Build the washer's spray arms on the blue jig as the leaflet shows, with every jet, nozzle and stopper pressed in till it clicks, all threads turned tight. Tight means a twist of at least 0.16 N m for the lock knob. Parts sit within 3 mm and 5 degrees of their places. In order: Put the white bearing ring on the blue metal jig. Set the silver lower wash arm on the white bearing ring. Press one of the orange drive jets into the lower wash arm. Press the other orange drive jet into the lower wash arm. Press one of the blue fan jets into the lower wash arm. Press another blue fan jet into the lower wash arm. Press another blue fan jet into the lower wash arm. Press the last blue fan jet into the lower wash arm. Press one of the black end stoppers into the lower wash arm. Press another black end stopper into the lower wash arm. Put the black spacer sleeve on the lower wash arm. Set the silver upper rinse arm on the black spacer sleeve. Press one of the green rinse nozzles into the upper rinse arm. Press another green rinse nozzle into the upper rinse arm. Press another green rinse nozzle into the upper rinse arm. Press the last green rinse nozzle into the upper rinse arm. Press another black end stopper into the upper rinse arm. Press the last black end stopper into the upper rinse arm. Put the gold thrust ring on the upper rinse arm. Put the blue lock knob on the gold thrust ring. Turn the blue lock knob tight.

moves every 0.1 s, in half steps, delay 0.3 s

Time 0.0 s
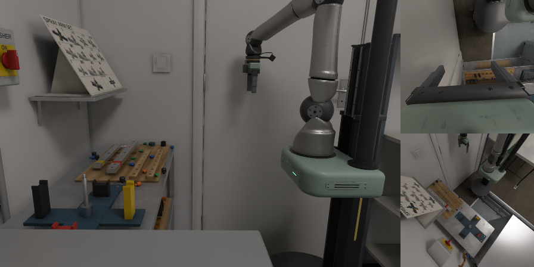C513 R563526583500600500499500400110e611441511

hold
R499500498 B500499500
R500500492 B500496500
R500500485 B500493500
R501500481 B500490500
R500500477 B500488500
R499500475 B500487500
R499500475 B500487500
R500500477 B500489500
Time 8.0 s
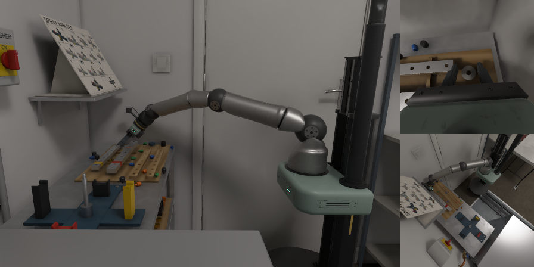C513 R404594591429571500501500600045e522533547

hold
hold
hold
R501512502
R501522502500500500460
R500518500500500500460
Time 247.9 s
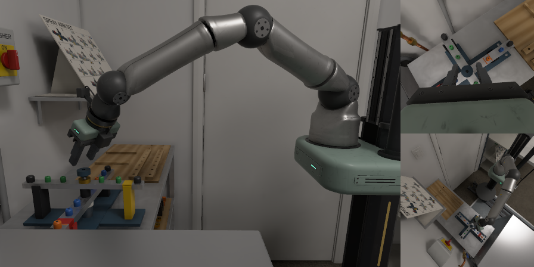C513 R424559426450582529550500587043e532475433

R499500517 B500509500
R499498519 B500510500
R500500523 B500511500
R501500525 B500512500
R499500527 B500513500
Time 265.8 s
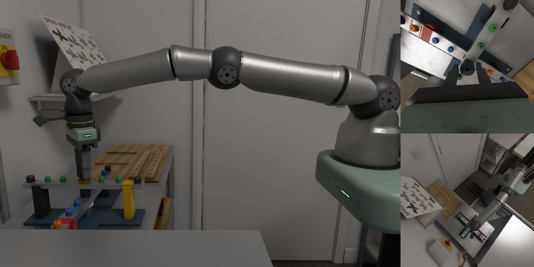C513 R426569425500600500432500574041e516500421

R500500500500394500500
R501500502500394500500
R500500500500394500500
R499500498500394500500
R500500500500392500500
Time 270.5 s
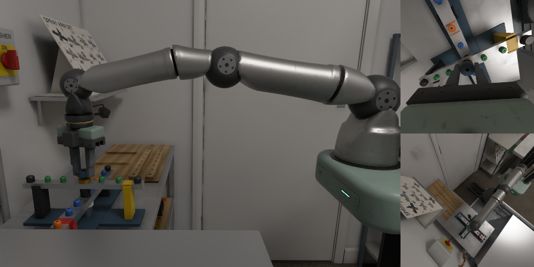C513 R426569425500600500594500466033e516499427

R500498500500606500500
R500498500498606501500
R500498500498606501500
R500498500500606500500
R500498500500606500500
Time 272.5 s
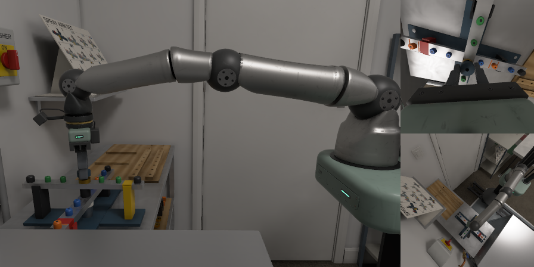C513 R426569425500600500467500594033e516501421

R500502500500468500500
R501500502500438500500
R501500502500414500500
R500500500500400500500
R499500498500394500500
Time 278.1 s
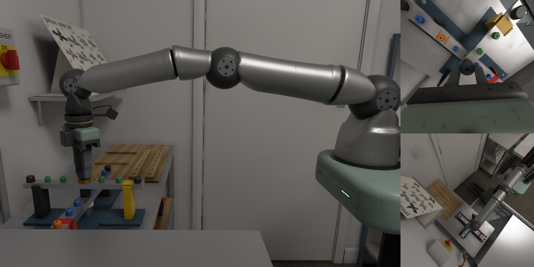C513 R426569425500600500565500424032e516499426

R500500500500606500500
R500500500498608501500
R500500500500606500500
R500500500500606500500
R500500500500608500500
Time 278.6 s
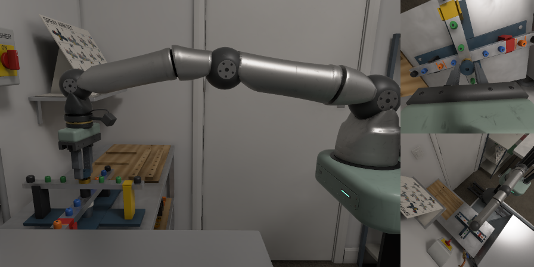C513 R426569425500600500469500405032e516500425

R500500500500606500500
R500500500500606500500
R500500500500606500500
R500500500500606500500
R500500500500606500500
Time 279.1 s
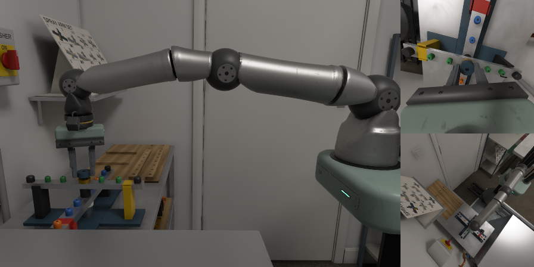C513 R426569425500600500405500468032e516500423

R500500500500606500500
R500500500500604500500
R500500500500594500500
R500500500500576500510
R500500500500544500509
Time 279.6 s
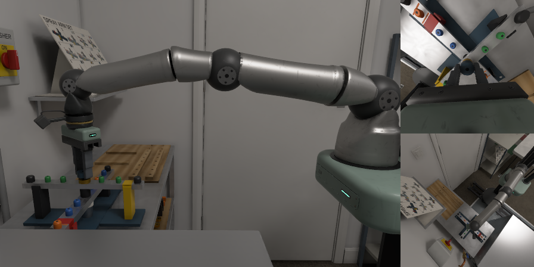C513 R426570425500600500430500571032e516501422

R500500500500508500500
R500500500500472500500
R500500500500442500500
R500500500500422500500
R500500500500408500500
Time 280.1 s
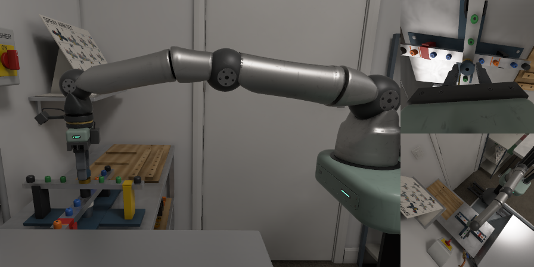C513 R426570425500600500477500597041e516501421

R500500500500404500500
R500500500500404500500
R500500500500402500500
R500500500500402500500
R500500500500404500500
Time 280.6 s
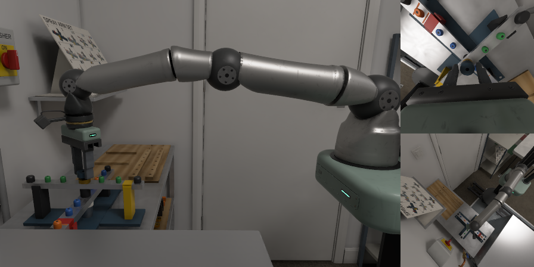C513 R426569425500600500417500556041e516500422

R500500500500404500500
R500500500500402500500
R500500500500402500500
R500500500500404500500
R500500500500404500500
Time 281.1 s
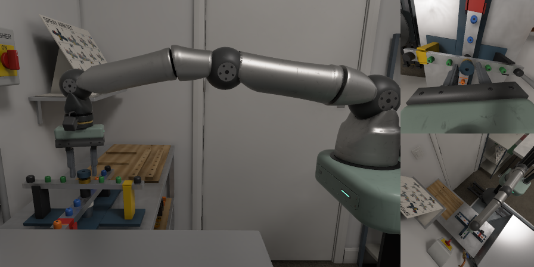C513 R426569425500600500406500466041e516500423

R500500500500402500500
R502500499500402500500
R502500499500404500500
R500500500500404500500
R498500501500402500500
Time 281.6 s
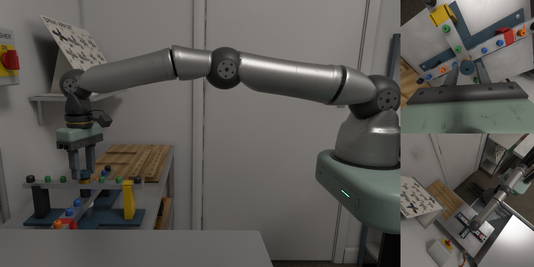C513 R426569425500600500471500404041e516500425

R501500502502402499500
R500500500502404499500
R499500498500406500500
R500502500500414500500
R500500500500430500500
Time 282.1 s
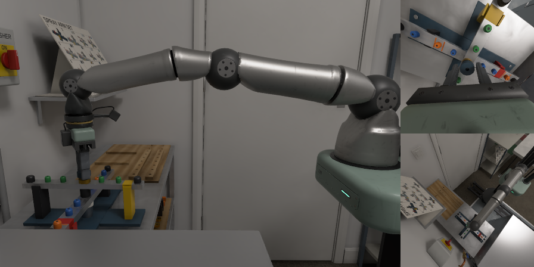C513 R426570425500600500560500420041e516500426

R500500500500462500500
R501500502500488500500
hold
hold
hold
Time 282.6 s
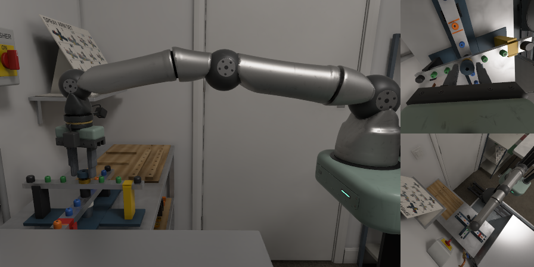C513 R426570425500600500597500477041e515501427

R498500501501500502494
hold
R500500500500500500494
hold
R500500500498500501494
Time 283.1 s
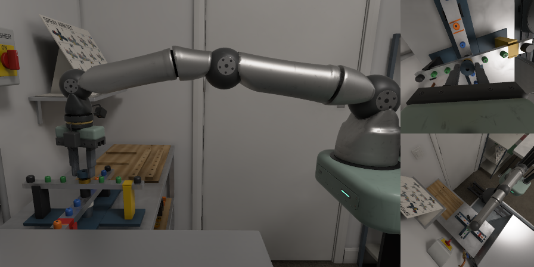C513 R426569425499600500597501478035e516500427

hold
R500500500500506500500
R500500500500532500500
R499500498500562500500
R500500500500584500500
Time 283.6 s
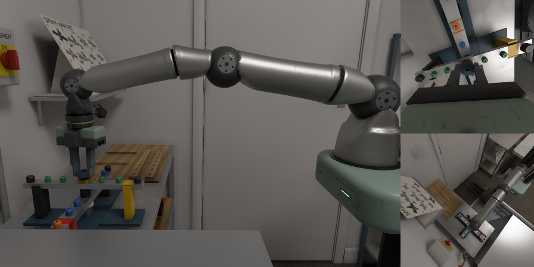C513 R426569425499600499597500478031e516499428

R500500500500598500500
R500500500500604500500
R500500500500606500500
R498500501499606498500
R498500501498606501500
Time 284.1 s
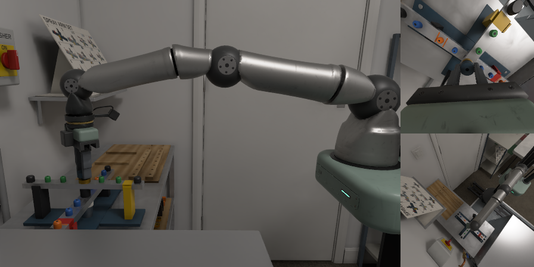C513 R426570425499600500558500419031e516499427

R498500501498606501500
R498500501500604500500
R498500501500604500500
R500500500500604500500
R500500500500594500500
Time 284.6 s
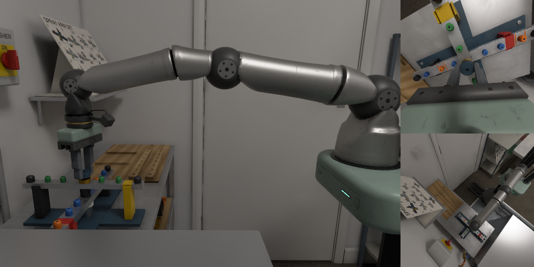C513 R426570425500600500471500404031e516500425

R500500500500578500500
R500500500500546500494
R500502500500516500500
hold
hold
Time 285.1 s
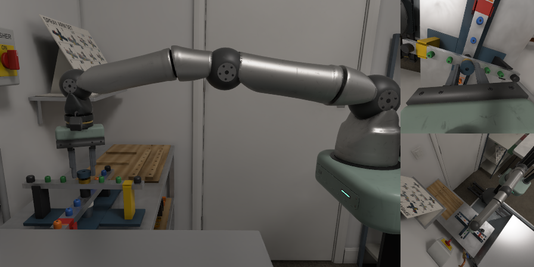C513 R426570425500600500406500465034e516500423

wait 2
R500502500500528500500
R500502500500554500500
R500500500500570500500
R500500500498578501504
R500500500500574500500
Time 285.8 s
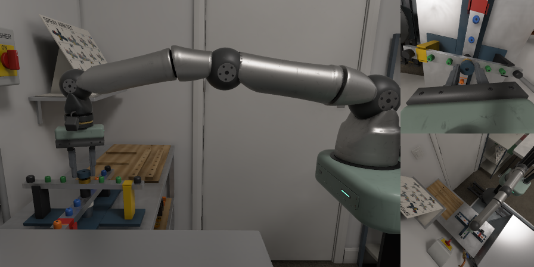C513 R426570425500600500403500476033e516500423

R500500500500564500504
R500500500500538500500
hold
hold
hold
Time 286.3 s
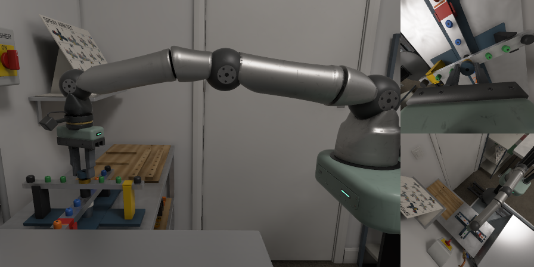C513 R426570425500600500408500540034e516500422

hold
R500500500500500500510
hold
hold
hold
hold
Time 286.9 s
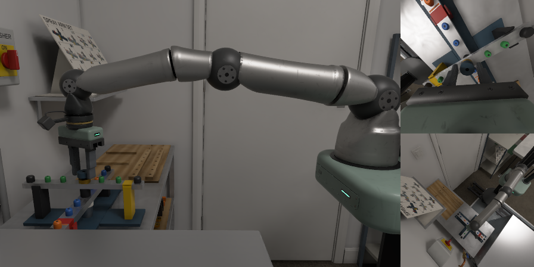C513 R426570425500600500411500545043e516500422

hold
R500480500
R502456499
R504440501
R508436500500500500517
R525440501e525422478
R548446501
R568458500
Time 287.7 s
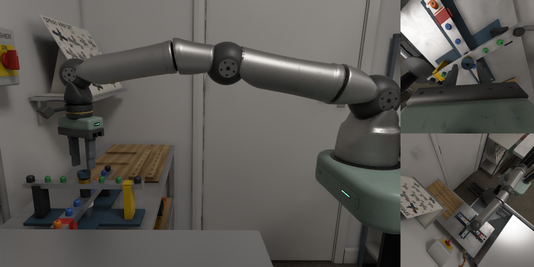C513 R426561425500600500411500545043e517496422

R583474500
R589480498
R591480499
R589482500
R587482501
